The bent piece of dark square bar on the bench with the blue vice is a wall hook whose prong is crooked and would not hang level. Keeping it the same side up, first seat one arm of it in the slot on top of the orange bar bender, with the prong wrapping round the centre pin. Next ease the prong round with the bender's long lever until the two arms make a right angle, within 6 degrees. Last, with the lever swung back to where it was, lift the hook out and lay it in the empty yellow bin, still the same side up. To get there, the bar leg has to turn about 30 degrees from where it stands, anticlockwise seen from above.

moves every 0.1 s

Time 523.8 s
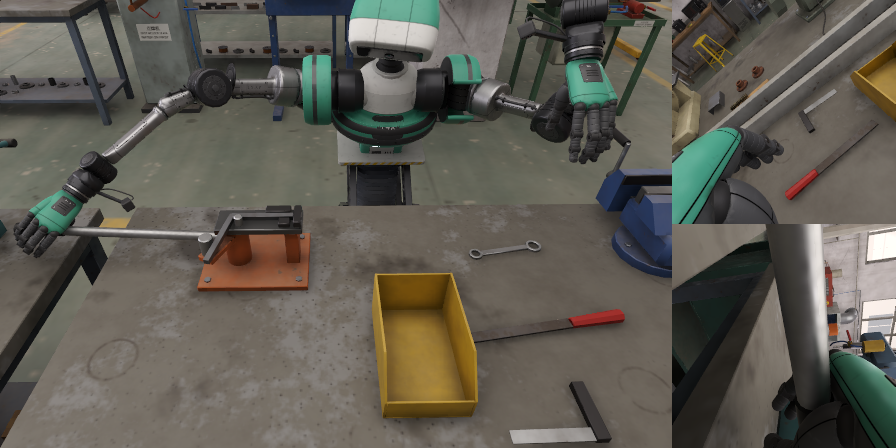C539 R330666430432570481505479402020t515530624i521565625m504565625r488565622l473568609e419604513 L604595426500600500499500600096t515512623i521394624m504394625r487393622l472396602e635614490

hold
hold
hold
hold
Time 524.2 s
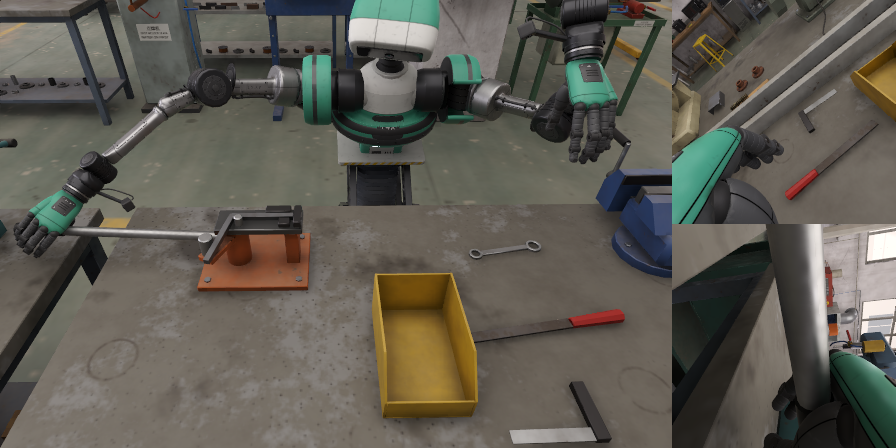C539 R330666430432570481505479402020t515530624i521565625m504565625r488565622l473568609e419604513 L604594426500600500499500600096t515512623i521394624m504394625r487393622l472396602e635614490

hold
hold
Rt502505500
hold
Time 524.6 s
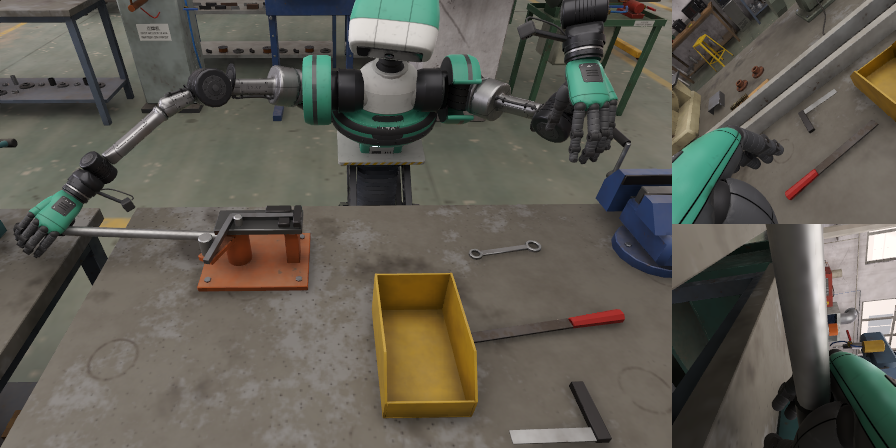C539 R330666430432570481505479402020t515530624i521565625m504565625r488565622l473568609e419604513 L604594426500600500499500600096t515512623i521394624m504394625r487393622l472396602e635614490

hold
Rt503505500
Rt503506500
hold
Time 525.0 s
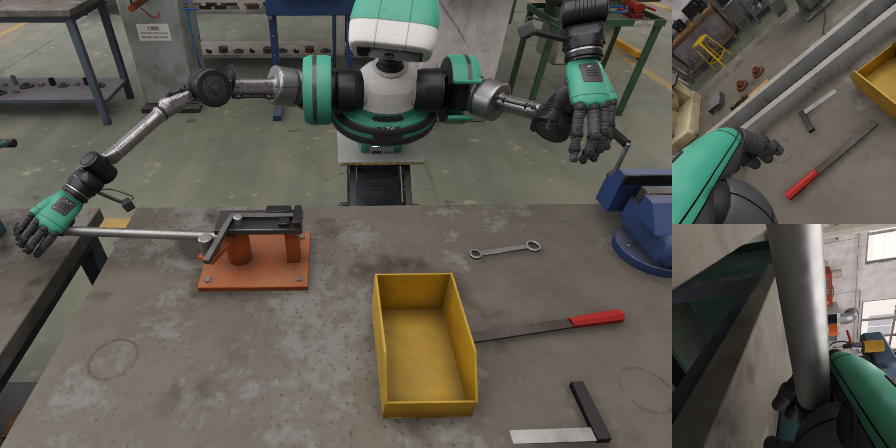C539 R330666430432570481505479402022t514528625i521565625m504565625r488565622l473568609e419604513 L604594426500600500499500600096t515512623i521394624m504394625r487393622l472396602e635614490

hold
Rt503507499
Rt503508499
hold
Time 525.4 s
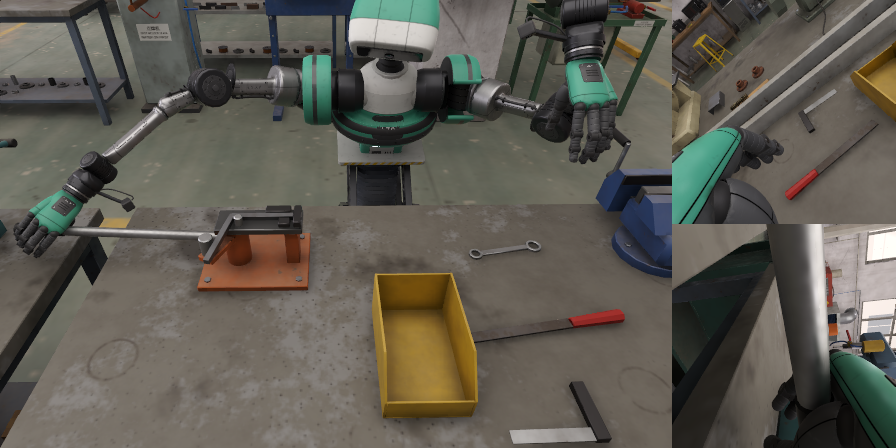C539 R330666430431570481505479402021t514529625i521565625m504565625r488565622l473568609e419604513 L604594426500600500499500600096t515512623i521394624m504394625r487393622l472396602e635614490

Rt503507499
hold
hold
hold
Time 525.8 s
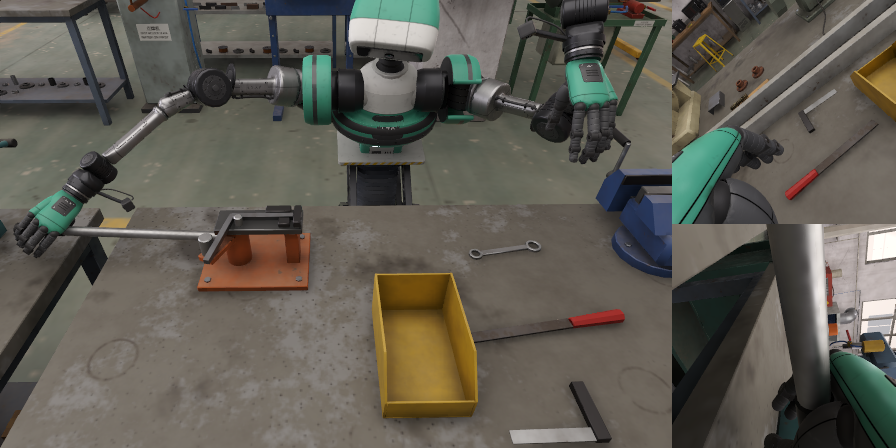C539 R330666430431570481505479402020t514530624i521565625m504565625r488565622l473568609e419604513 L604594426500600500499500600096t515512623i521394624m504394625r487393622l472396602e635614490

hold
hold
hold
Rt503505499
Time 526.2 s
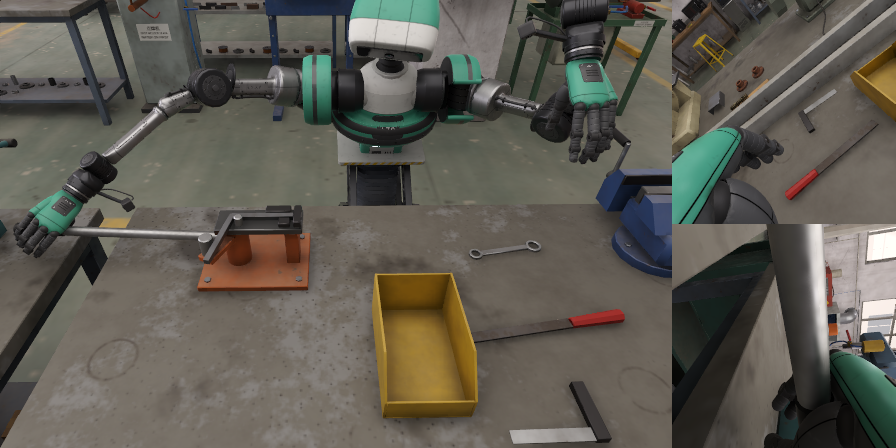C539 R330666430431570481505479402020t514530624i521565625m504565625r488565622l473568609e419604513 L604594426500600500499500600096t515512623i521394624m504394625r487393622l472396602e635614490

Rt503505500
hold
Rt503505500
hold
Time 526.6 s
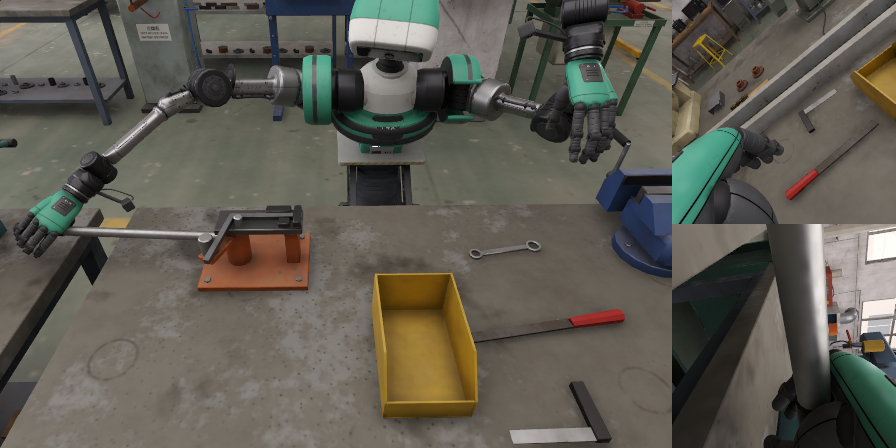C539 R330666430431570481505479402021t514528625i521565625m504565625r488565622l473568609e419604513 L604594426500600500499500600096t515512623i521394624m504394625r487393622l472396602e635614490

hold
R507499486
hold
hold
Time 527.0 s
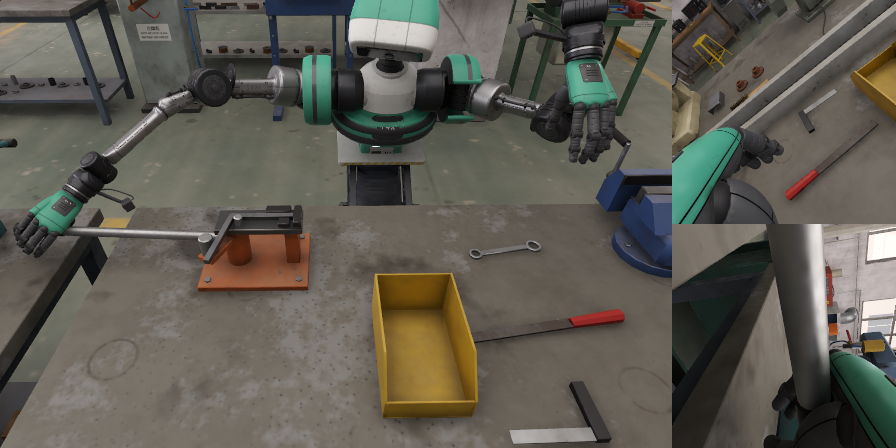C539 R330666430431570481505479402021t514528625i521565625m504565625r488565622l473568609e419604513 L604594426500600500499500600096t515512623i521394624m504394625r487393622l472396602e635614490

hold
hold
hold
hold
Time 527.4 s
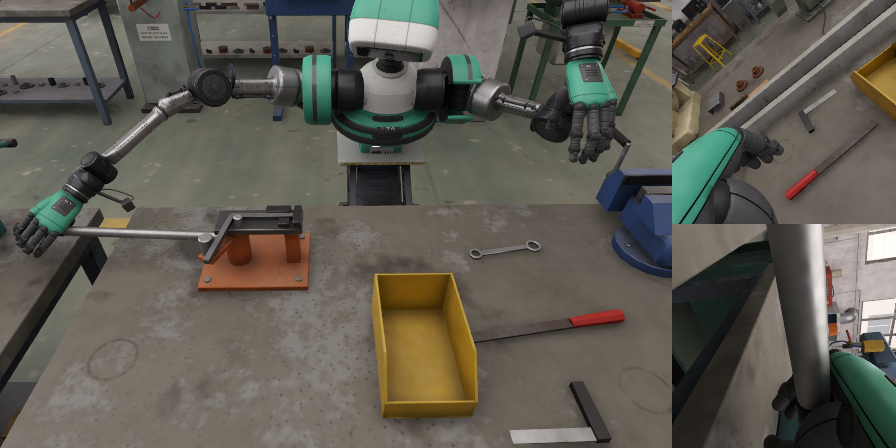C539 R330666430431570481505479402021t514528625i521565625m504565625r488565622l473568609e419604513 L604594426500600500499500600096t515512623i521394624m504394625r487393622l472396602e635614490

hold
Rt503507499
hold
hold
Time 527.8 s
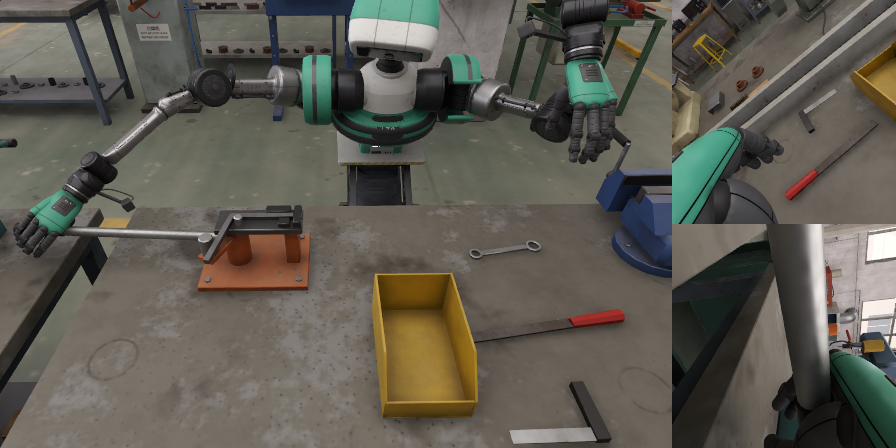C539 R330666430431570481505479402021t514529624i521565625m504565625r488565622l473568609e419604513 L604594426500600500499500600096t515512623i521394624m504394625r487393622l472396602e635614490

hold
hold
hold
hold
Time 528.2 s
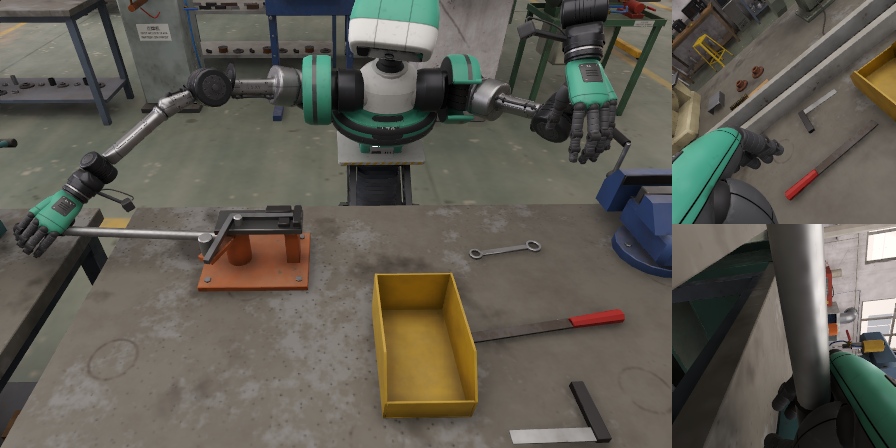C539 R330666430431570481505479402020t514530624i521565625m504565625r488565622l473568609e419604513 L604594426500600500499500600096t515512623i521394624m504394625r487393622l472396602e635614490

hold
Rt503505499
R507499486502504502500t503505500
hold
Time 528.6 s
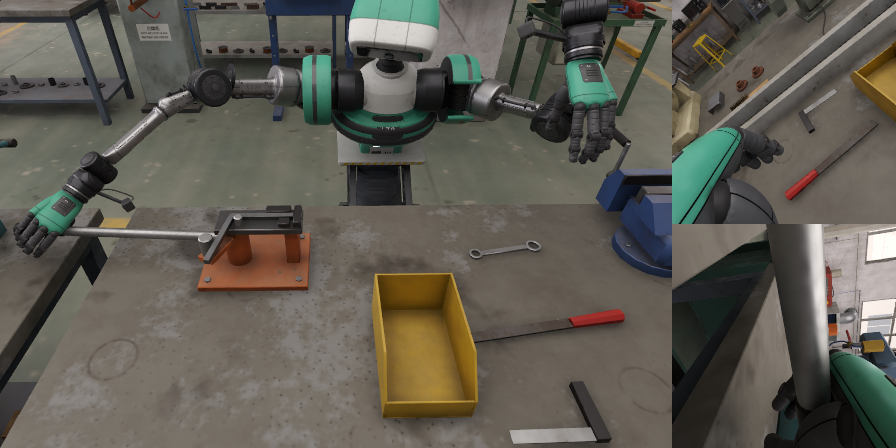C539 R330666430431570481505479402020t514529624i521565625m504565625r488565622l473568609e419604513 L604595426500600500499500600096t515512623i521394624m504394625r487393622l472396602e635614490

hold
hold
hold
hold
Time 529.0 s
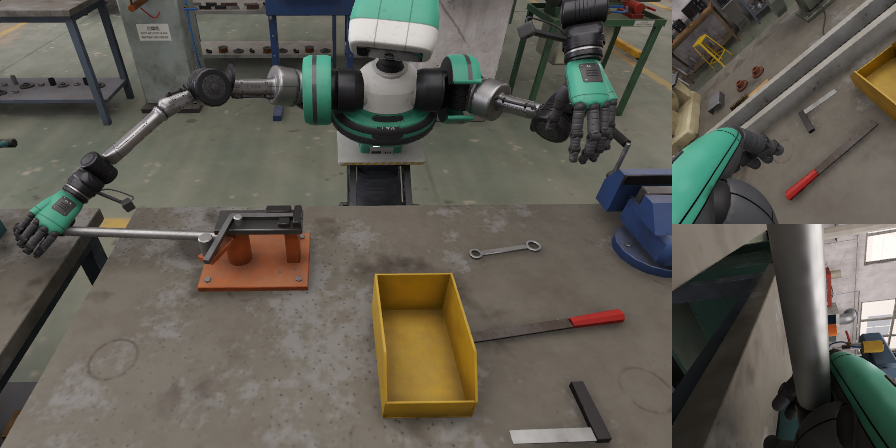C539 R330666430431570481505479402022t514528625i521565625m504565625r488565622l473568609e419604513 L604594426500600500499500600096t515512623i521394624m504394625r487393622l472396602e635614490

hold
Rt503507499
hold
R507499486
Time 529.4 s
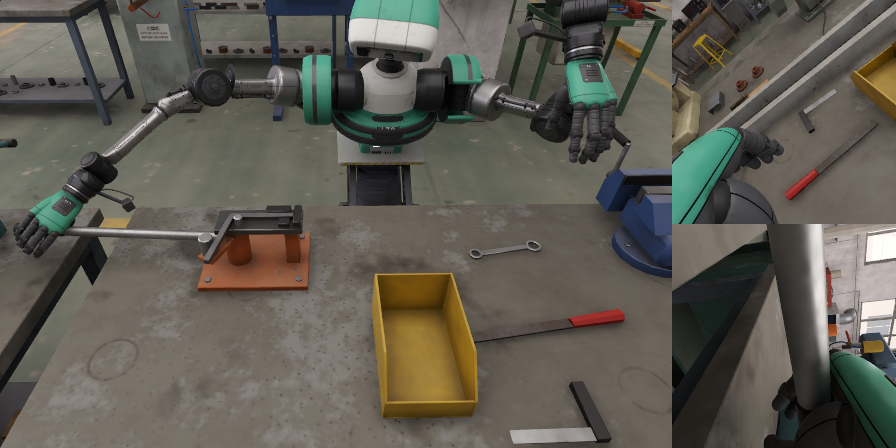C539 R330666430431570481505479402021t514529624i521565625m504565625r488565622l473568609e419604513 L604594426500600500499500600096t515512623i521394624m504394625r487393622l472396602e635614490

hold
hold
hold
hold
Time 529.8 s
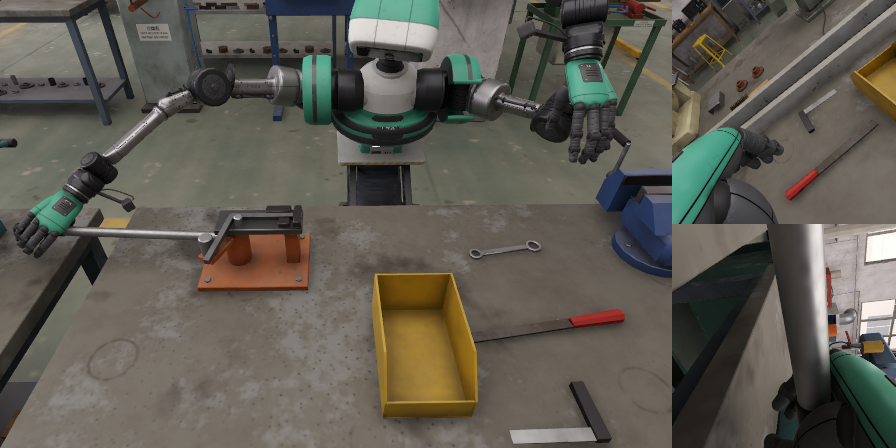C539 R330666430431570481506479402020t514529624i521565625m504565625r488565622l473568609e419604513 L604594426500600500499500600096t515512623i521394624m504394625r487393622l472396602e635614490

hold
hold
hold
hold
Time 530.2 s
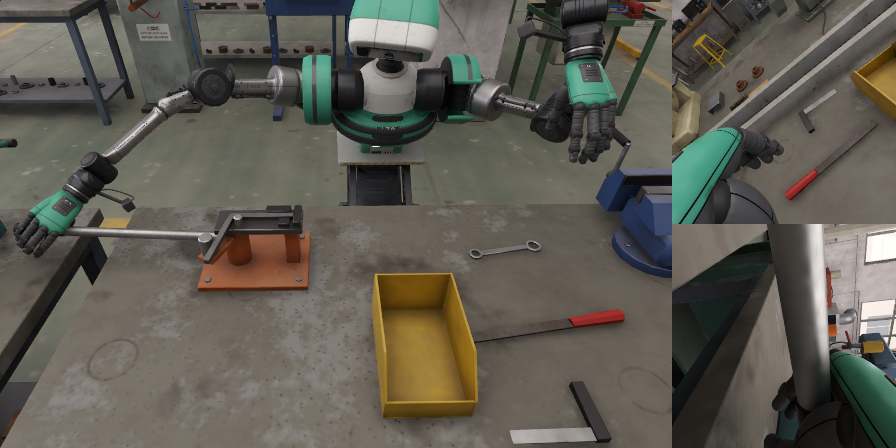C539 R330666430431570481506479402020t514529624i521565625m504565625r488565622l473568609e419604514 L604594426500600500499500600096t515512623i521394624m504394625r487393622l472396602e635614490

hold
Rt503505500
hold
hold
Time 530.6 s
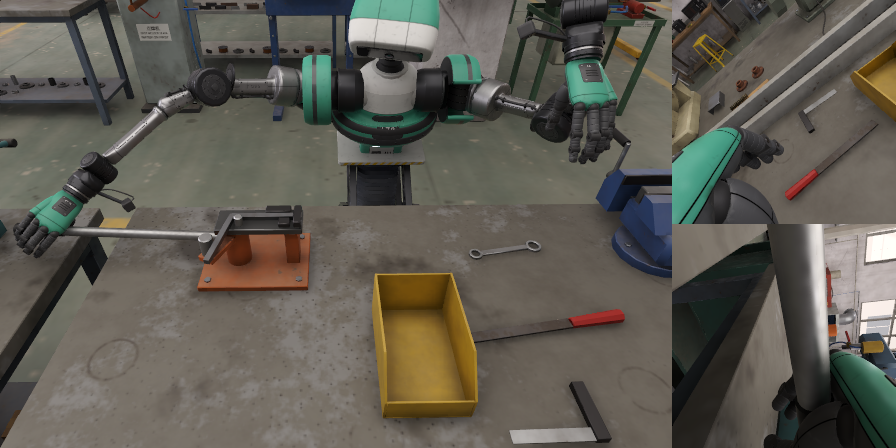C539 R330666430431570481506479402021t514528625i521565625m504565625r488565622l473568609e419604514 L604594426500600500499500600096t515512623i521394624m504394625r487393622l472396602e635614490

hold
hold
hold
Rt503507499
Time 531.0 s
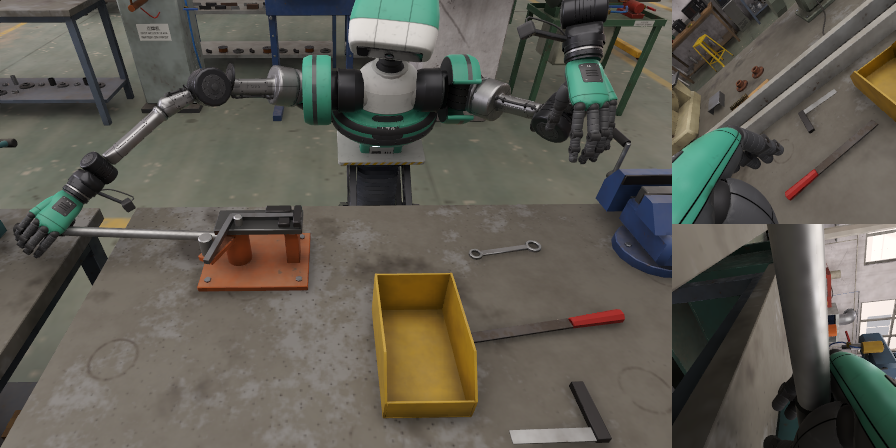C539 R330666430431570481506479402022t514528625i521565625m504565625r488565622l473568609e419604514 L604594426500600500499500600096t515512623i521394624m504394625r487393622l472396602e635614490

hold
hold
hold
hold
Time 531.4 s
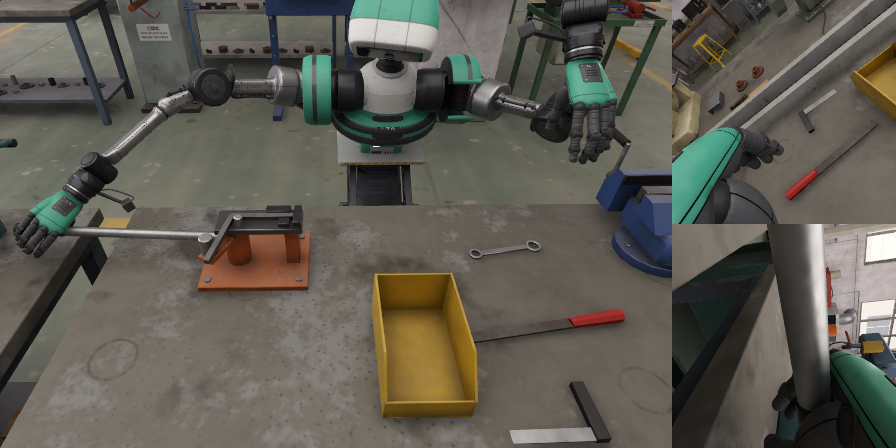C539 R330666430431570481506479402021t514529624i521565625m504565625r488565622l473568609e419604514 L604594426500600500499500600096t515512623i521394624m504394625r487393622l472396602e635614490

hold
hold
R508499486
hold
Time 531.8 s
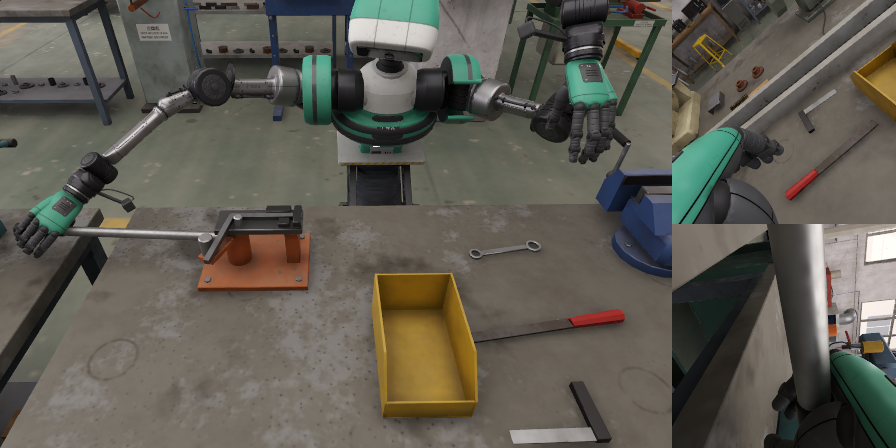C539 R331666430431570481506479402021t514529624i521565625m504565625r488565622l473568609e419604514 L604594426500600500499500600096t515512623i521394624m504394625r487393622l472396602e635614490

hold
hold
hold
R507499486
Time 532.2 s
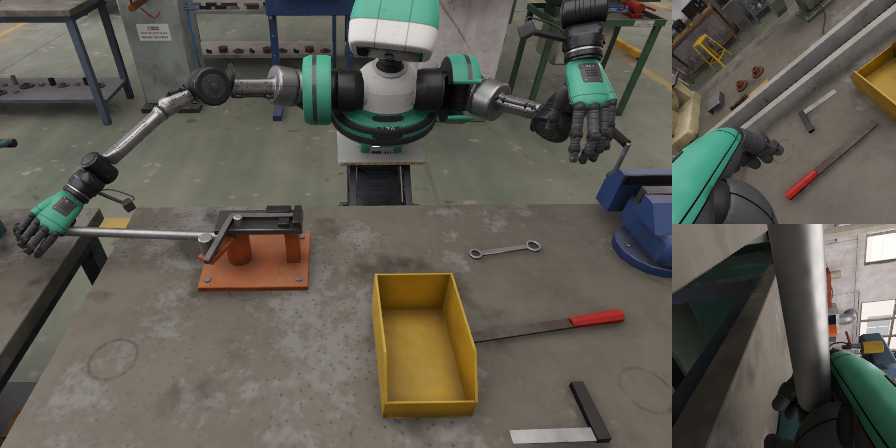C539 R331666430431570481506479402021t514529624i521565625m504565625r488565622l473568609e419604514 L604594426500600500499500600096t515512623i521394624m504394625r487393622l472396602e635614490

hold
hold
hold
Rt503505500
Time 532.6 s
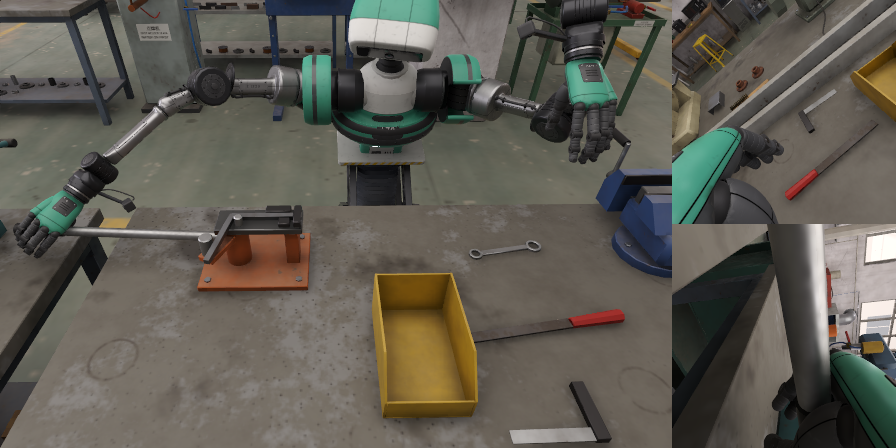C539 R331666430431570480506478403021t514529624i521565625m504565625r488565622l473568609e419604514 L604594426500600500499500600096t515512623i521394624m504394625r487393622l472396602e635614490

hold
hold
R507499486
hold
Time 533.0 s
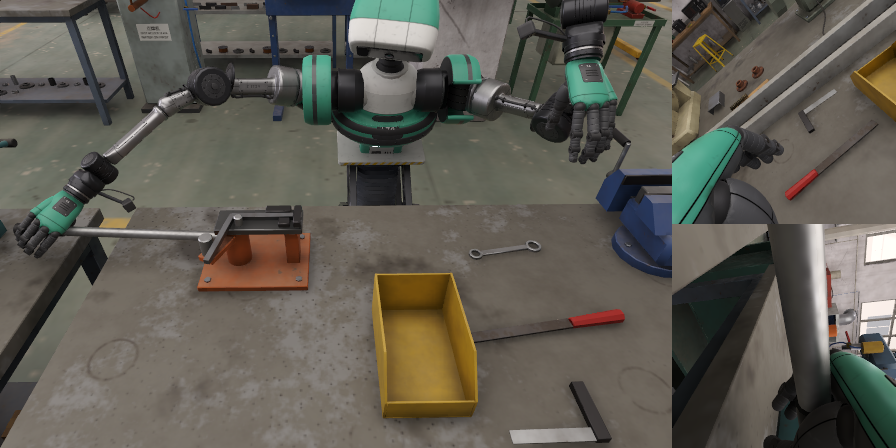C539 R331666430431570481506479403022t514528625i521565625m504565625r488565622l473568609e419604514 L604594426500600500499500600096t515512623i521394624m504394625r487393622l472396602e635614490

hold
Rt503507499
hold
hold
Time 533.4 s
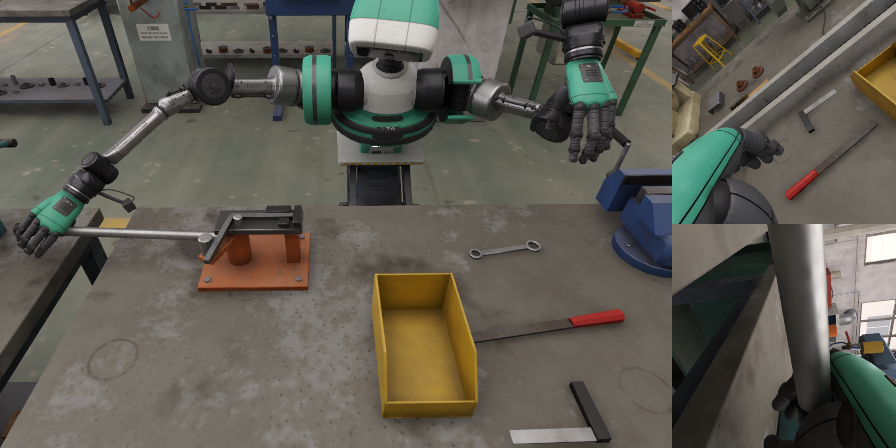C539 R331666430431570481506478403021t514529624i521565625m504565625r488565622l473568609e419604514 L604594426500600500499500600096t515512623i521394624m504394625r487393622l472396602e635614490

hold
hold
R507499486
hold
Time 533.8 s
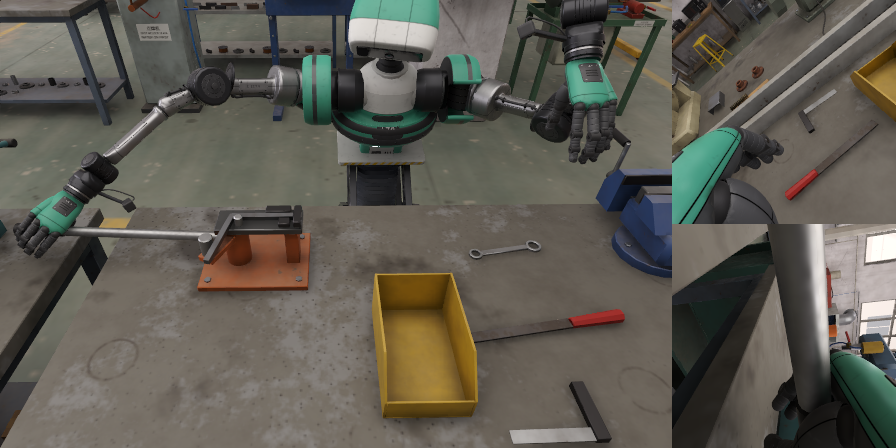C539 R331666430431570480506478403021t514529624i521565625m504565625r488565622l473568609e419604514 L604594426500600500499500600096t515512623i521394624m504394625r487393622l472396602e635614490

hold
hold
hold
hold
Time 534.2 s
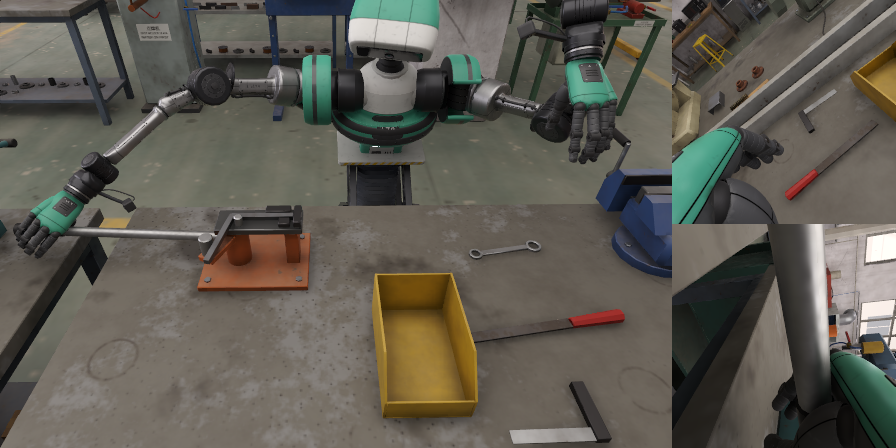C539 R331666430432570481506478403021t514529624i521565625m504565625r488565622l473568609e419604514 L604594426500600500499500600096t515512623i521394624m504394625r487393622l472396602e635614490

hold
hold
hold
hold
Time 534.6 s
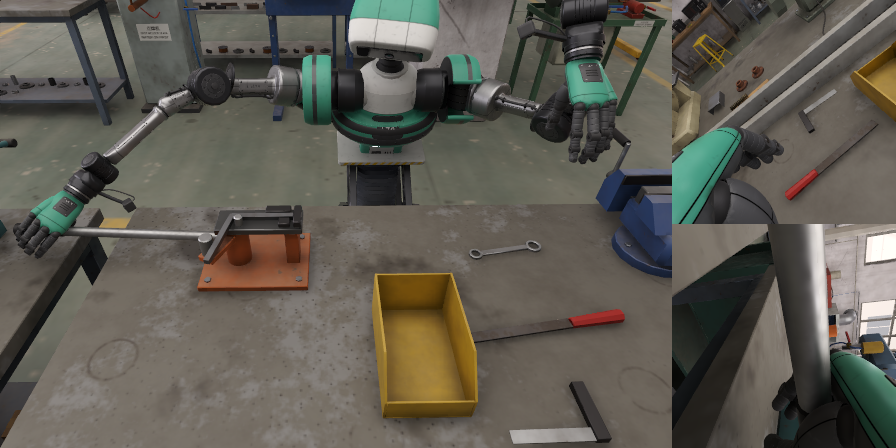C539 R331666430432570480506478403021t514529624i521565625m504565625r488565622l473568609e419604514 L604594426500600500499500600096t515512623i521394624m504394625r487393622l472396602e635614490

hold
hold
R507499486
hold
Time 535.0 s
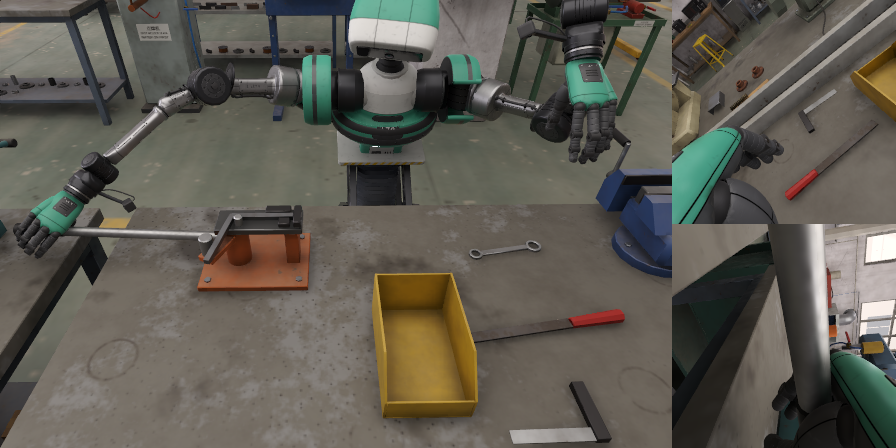C539 R331666430431570480506478403021t514529624i521565625m504565625r488565622l473568609e419604514 L604594426500600500499500600096t515512623i521394624m504394625r487393622l472396602e635614490

hold
hold
hold
Rt503505500
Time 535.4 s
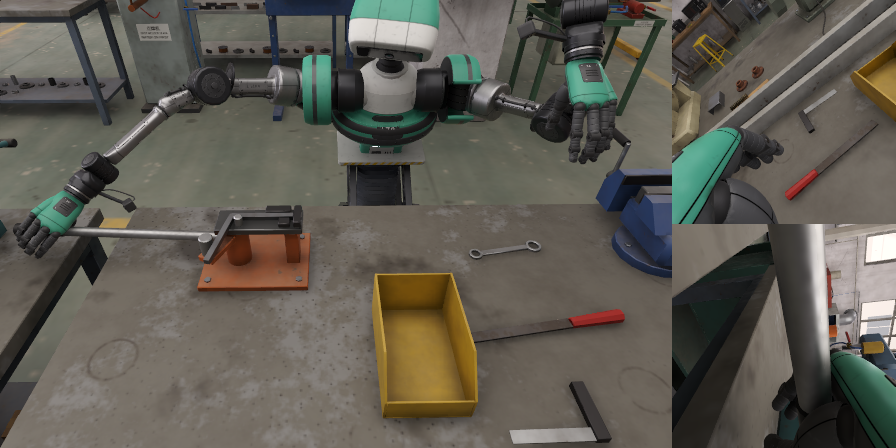C539 R331666430432570481506479403021t514529624i521565625m504565625r488565622l473568609e419604514 L604594426500600500499500600096t515512623i521394624m504394625r487393622l472396602e635614490

hold
R506499486502504502500
hold
R506499486
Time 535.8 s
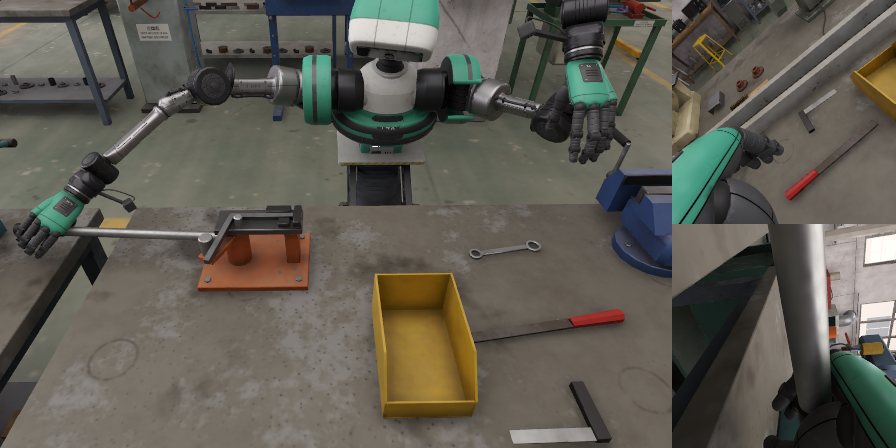C539 R331666430432570480506478403022t514528625i521565625m504565625r488565622l473568609e418604514 L604594426500600500499500600096t515512623i521394624m504394625r487393622l472396602e635614490

Rt503507499
R506499487
hold
hold
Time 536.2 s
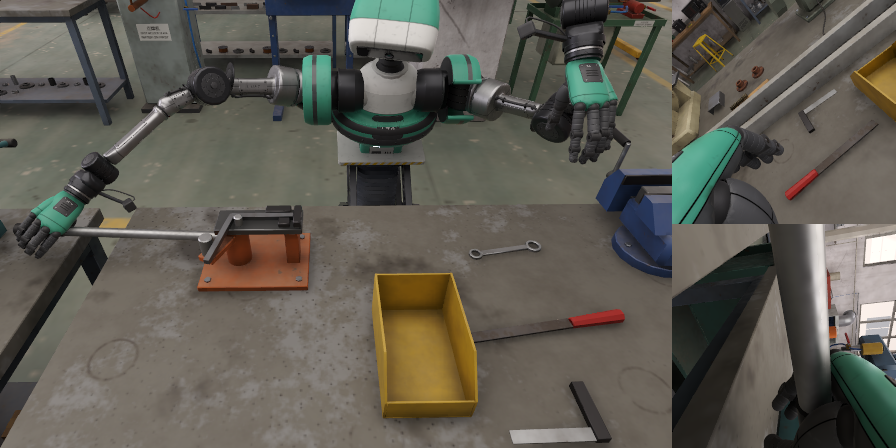C539 R331666430432570480506478403021t514529624i521565625m504565625r488565622l473568609e418604514 L604595426500600500499500600096t515512623i521394624m504394625r487393622l472396602e635614490

hold
hold
R506499486
hold
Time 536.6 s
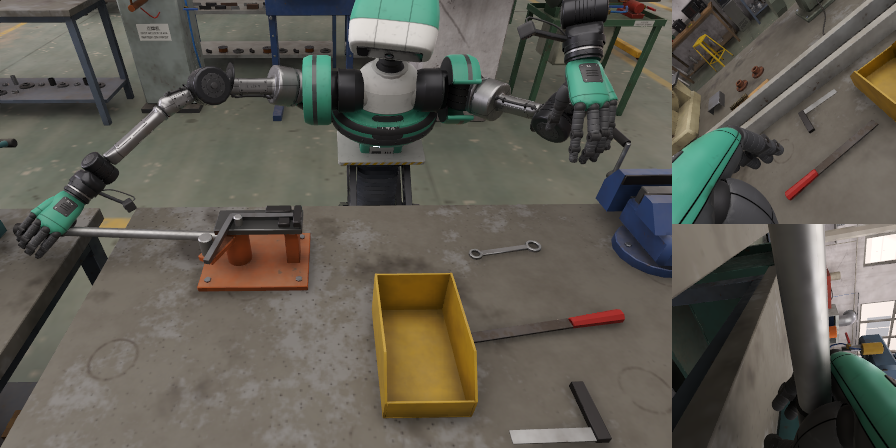C539 R331666430432570480506478403021t514529624i521565625m504565625r488565622l473568609e418604514 L604594426500600500499500600096t515512623i521394624m504394625r487393622l472396602e635614490

hold
hold
hold
hold
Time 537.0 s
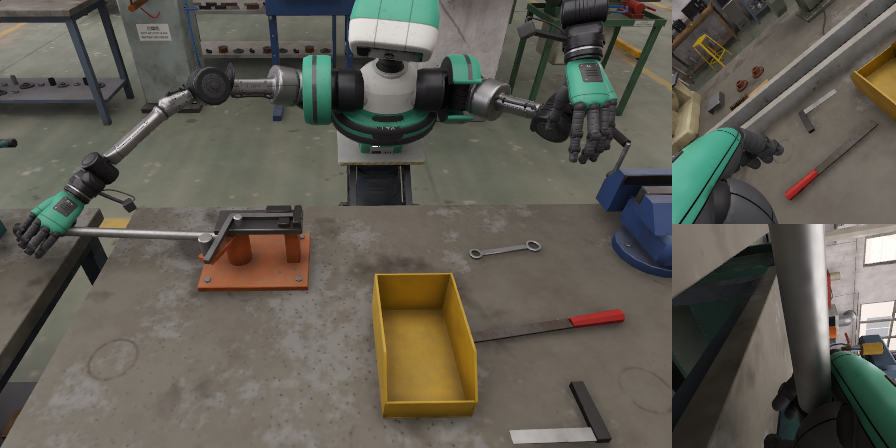C539 R331666429432570480506478403021t514529624i521565625m504565625r488565622l473568609e418604514 L604594426500600500499500600096t515512623i521394624m504394625r487393622l472396602e635614490

hold
hold
hold
hold
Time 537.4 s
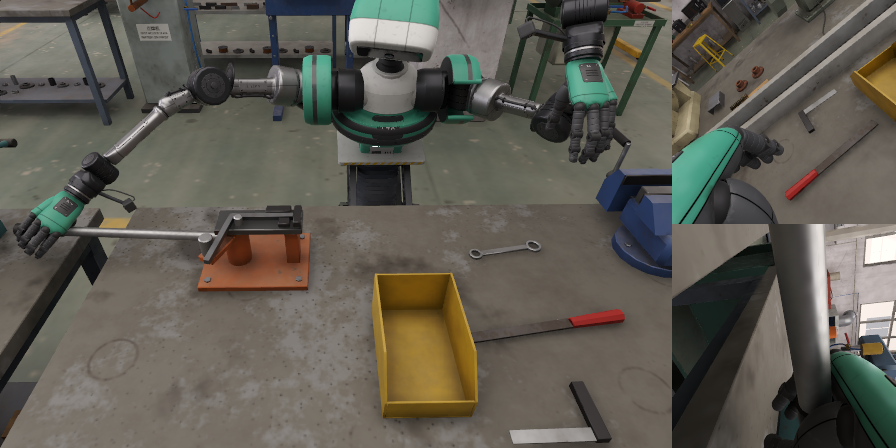C539 R331666429431570480506478403021t514529624i521565625m504565625r488565622l473568609e418604514 L604594426500600500499500600096t515512623i521394624m504394625r487393622l472396602e635614490

hold
Rt503505500
hold
hold
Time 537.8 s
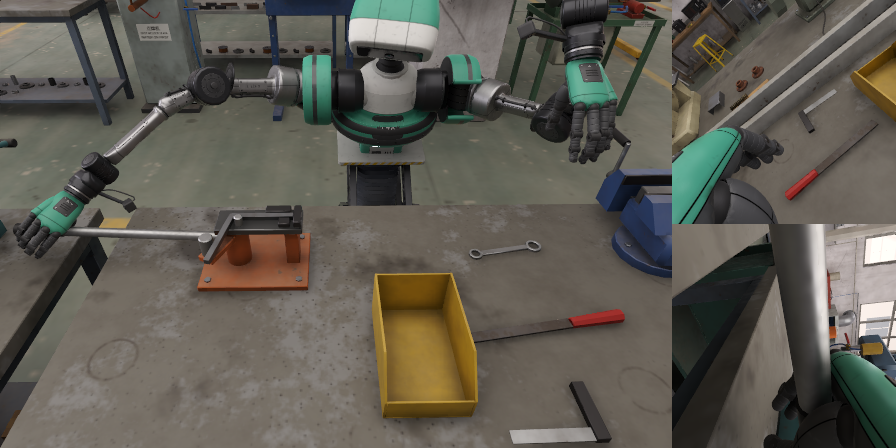C539 R331666429431570480506478403022t514528625i521565625m504565625r488565622l473568609e418604514 L604594426500600500499500600096t515512623i521394624m504394625r487393622l472396602e635614490

hold
hold
Rt503507499
hold
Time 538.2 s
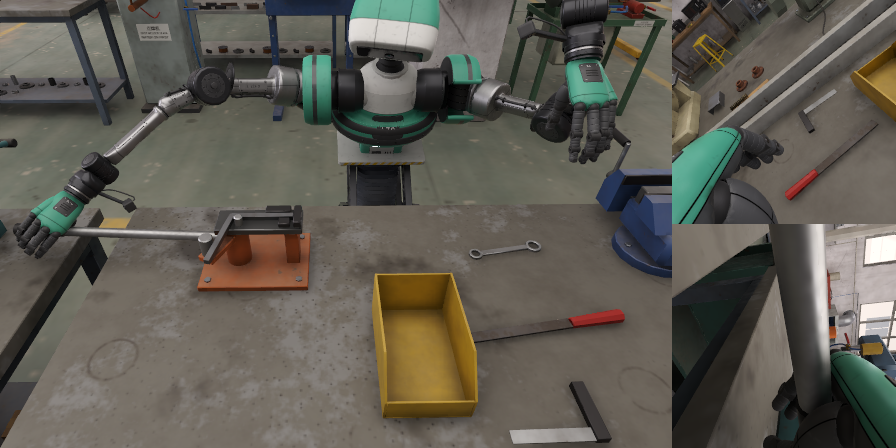C539 R331666429431570480506478403022t514528625i521565625m504565625r488565622l473568609e418604514 L604594426500600500499500600096t515512623i521394624m504394625r487393622l472396602e635614490

hold
hold
hold
hold
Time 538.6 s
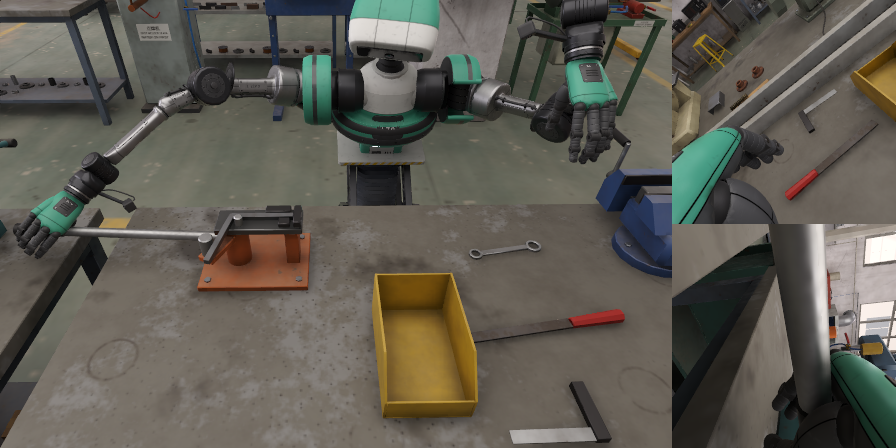C539 R331666429431570480506478403021t514529624i521565625m504565625r488565622l473568609e418604514 L604594426500600500499500600096t515512623i521394624m504394625r487393622l472396602e635614490

R507499486
hold
hold
hold
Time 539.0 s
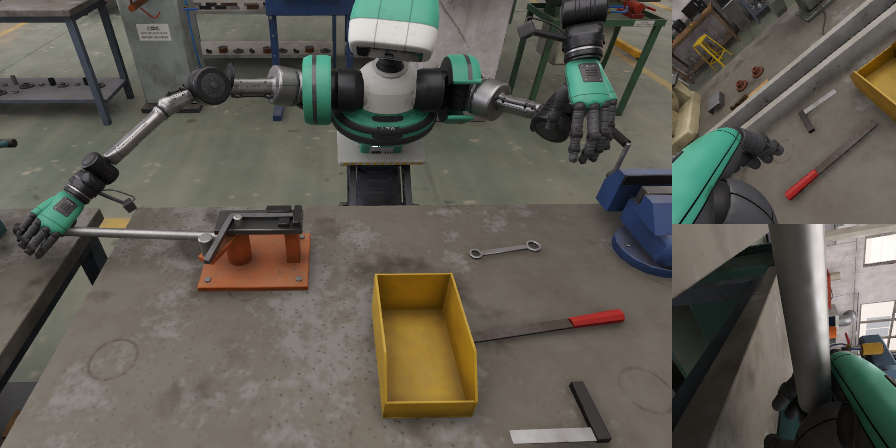C539 R331666429432570480506478403021t514529624i521565625m504565625r488565622l473568609e418604514 L604594426500600500499500600096t515512623i521394624m504394625r487393622l472396602e635614490

hold
hold
hold
hold
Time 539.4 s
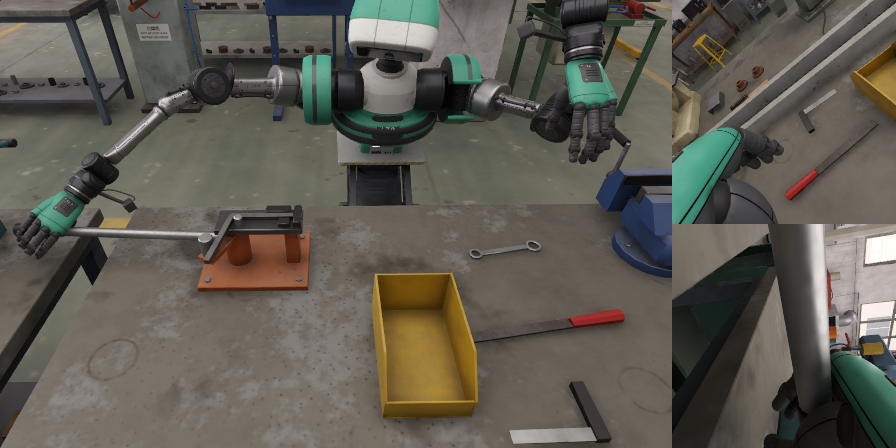C539 R332666429432570480506478403021t514529624i521565625m504565625r488565622l473568609e418604514 L604594426500600500499500600096t515512623i521394624m504394625r487393622l472396602e635614490

hold
hold
hold
hold
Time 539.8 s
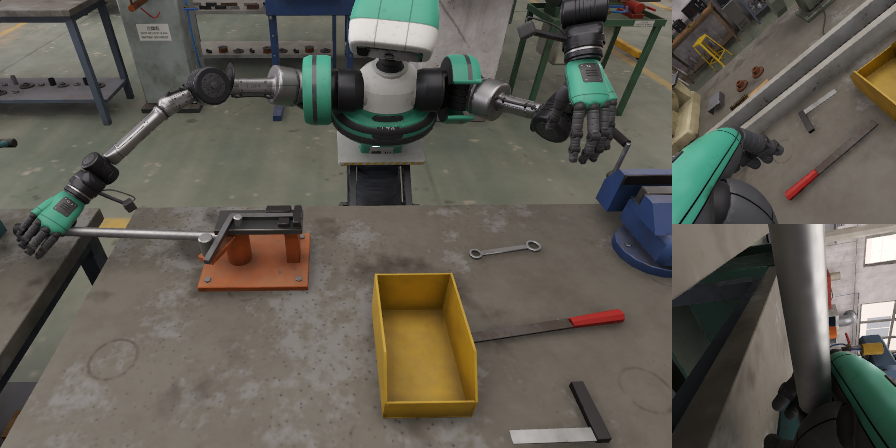C539 R332666429432570480506478403021t514529624i521565625m504565625r488565622l473568609e418604514 L604594426500600500499500600096t515512623i521394624m504394625r487393622l472396602e635614490

hold
hold
hold
hold
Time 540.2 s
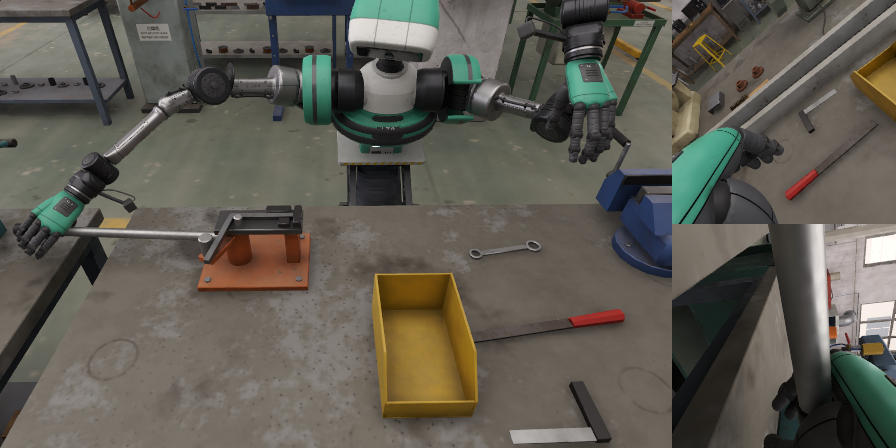C539 R332666429432570480506478403021t514529624i521565625m504565625r488565622l473568609e418604514 L604594426500600500499500600096t515512623i521394624m504394625r487393622l472396602e635614490

Rt503505500
hold
hold
hold
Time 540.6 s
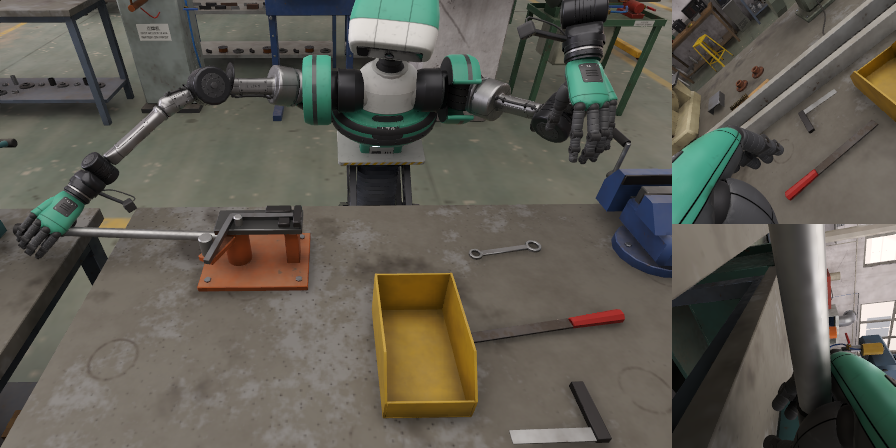C539 R332666429432570480506478403022t514528625i521565625m504565625r488565622l473568609e418604514 L604594426500600500499500600096t515512623i521394624m504394625r487393622l472396602e635614490

hold
hold
Rt503507499
hold
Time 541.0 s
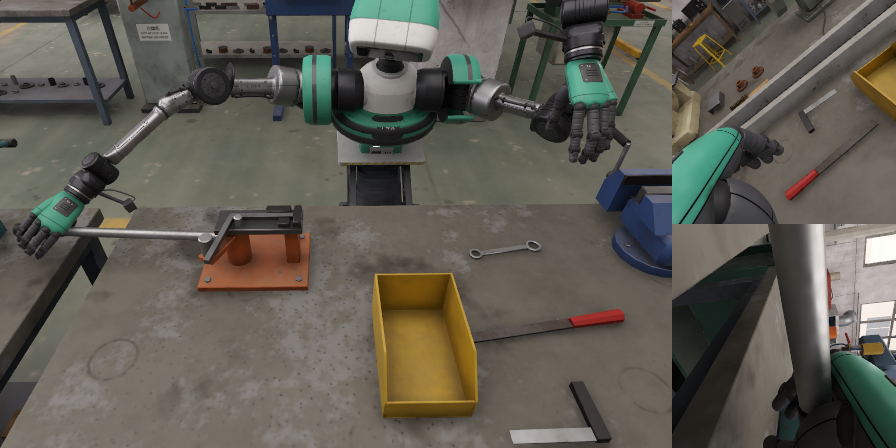C539 R332666429432570480506478403022t514528625i521565625m504565625r488565622l473568609e418604514 L604594426500600500499500600096t515512623i521394624m504394625r487393622l472396602e635614490

hold
R507498486
hold
hold
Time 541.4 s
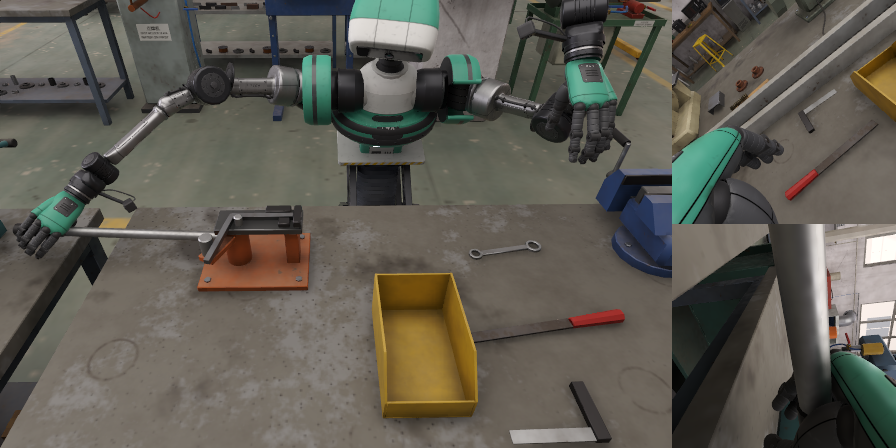C539 R332666429432570480506478403021t514529624i521565625m504565625r488565622l473568609e418604514 L604594426500600500499500600096t515512623i521394624m504394625r487393622l472396602e635614490

hold
hold
hold
R507499486
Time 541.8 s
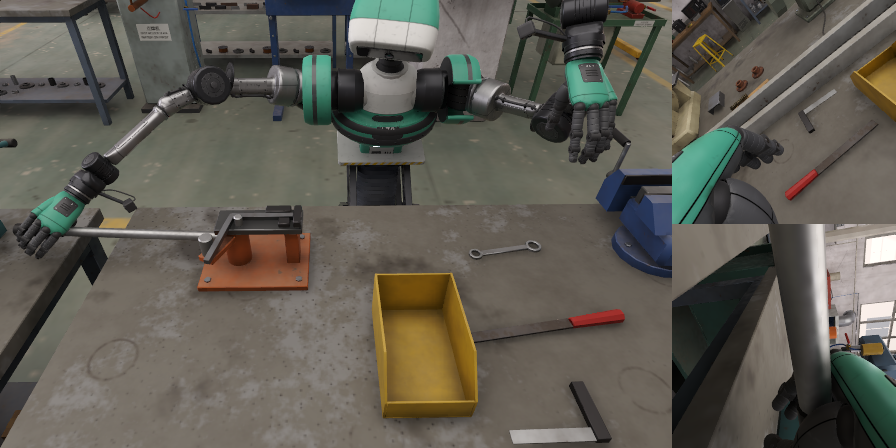C539 R332666429432570480506478403021t514529624i521565625m504565625r488565622l473568609e418604514 L604594426500600500499500600096t515512623i521394624m504394625r487393622l472396602e635614490

hold
R507498486
hold
hold
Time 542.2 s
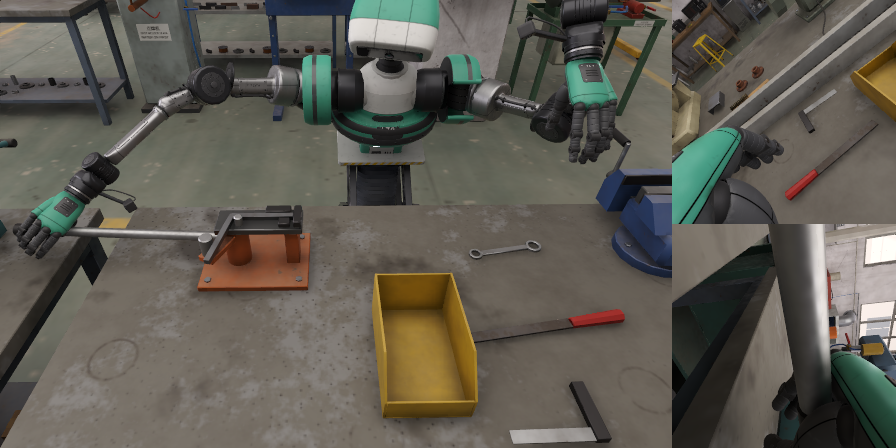C539 R332666429432570480506478403021t514529624i521565625m504565625r488565622l473568609e418604515 L604594426500600500499500600096t515512623i521394624m504394625r487393622l472396602e635614490

hold
hold
hold
hold
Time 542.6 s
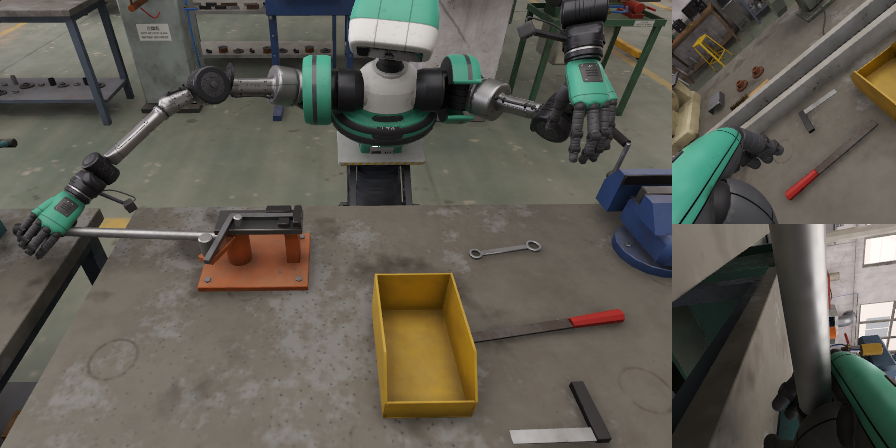C539 R332666429431570480506478403021t514529624i521565625m504565625r488565622l473568609e418604515 L604594426500600500499500600096t515512623i521394624m504394625r487393622l472396602e635614490

hold
hold
R507499486
hold
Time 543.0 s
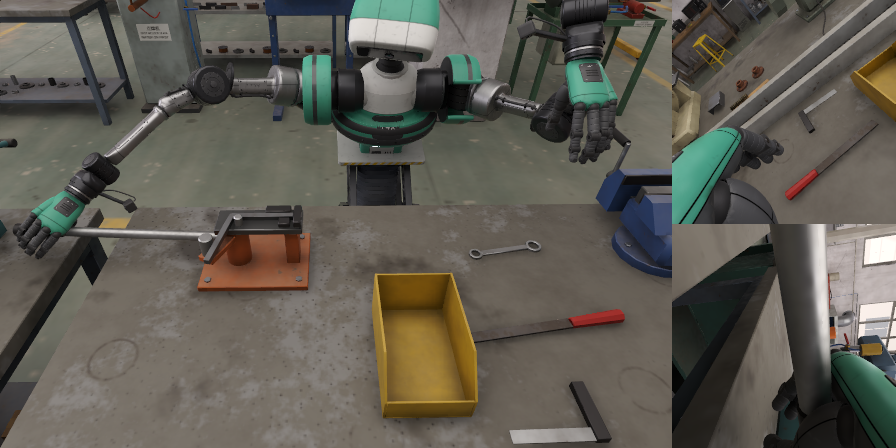C539 R332666429431570480507478403021t515529624i521565625m504565625r488565622l473568609e418604515 L604594426500600500499500600096t515512623i521394624m504394625r487393622l472396602e635614490

hold
hold
hold
hold
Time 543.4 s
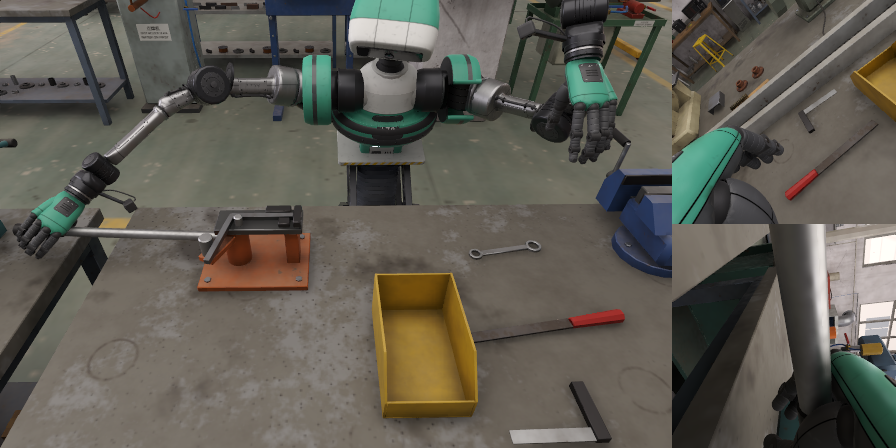C539 R332666429432570480506478403021t515529624i521565625m504565625r488565622l473568609e418604515 L604594426500600500499500600096t515512623i521394624m504394625r487393622l472396602e635614490

Rt503507500
R507498486
hold
R507498485
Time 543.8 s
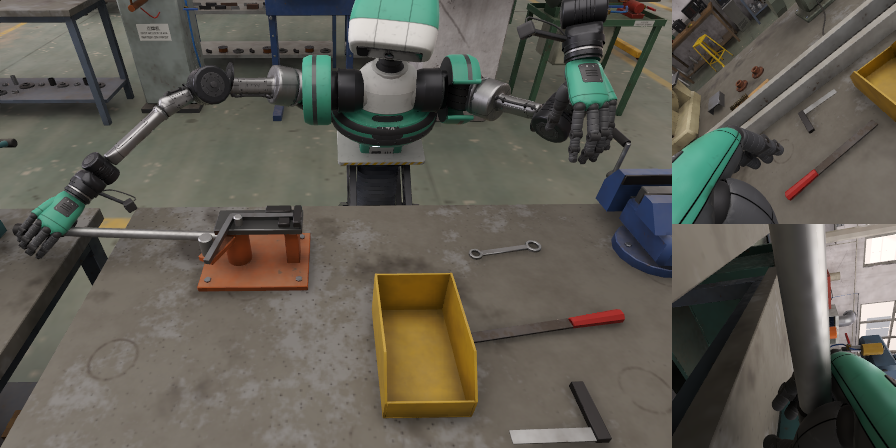C539 R332666429432570480506478403021t514528625i521565625m504565625r488565622l473568609e418604515 L604594426500600500499500600096t515512623i521394624m504394625r487393622l472396602e635614490

hold
Rt503507499
hold
hold
